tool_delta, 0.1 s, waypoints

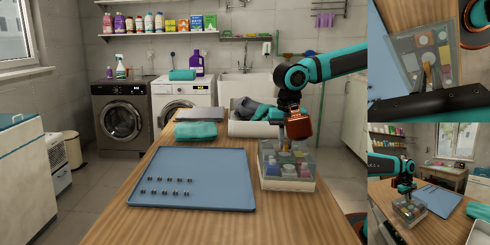R 322 357 891, 0 100 0, 99 0 -16, 13. Base. Camera 1293, -1 29 96, 100 3 0

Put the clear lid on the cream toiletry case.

R501500501500500501509 B500501500
